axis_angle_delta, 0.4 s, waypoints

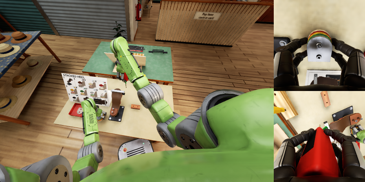R 572 -62 331, 0 0 -100, -68 73 0, 20, tips 20 -18 146, 18 18 145, -18 17 145, -18 -18 145. L 451 229 22, 0 0 -100, 42 91 0, 51, tips 18 34 146, 18 -33 146, -18 -34 146, -18 34 146. Base. Camera 102 -19 861, 52 -16 -84, -28 -96 0

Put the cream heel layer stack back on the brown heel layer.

right position: 0.0 0.0 0.1; gripper: 0.5; thumb: -0.2 2.0 -0.9; index: 0.1 -3.4 -1.9; middle: 0.1 -3.2 -1.8; ring: 0.1 3.1 -1.6
left position: 0.0 0.0 1.6; gripper: 3.6; thumb: 0.0 -1.5 -0.4; index: 0.0 2.2 -0.6; middle: 0.0 2.3 -0.6; ring: 0.0 -2.3 -0.6
base: 0.0 0.0 0.0
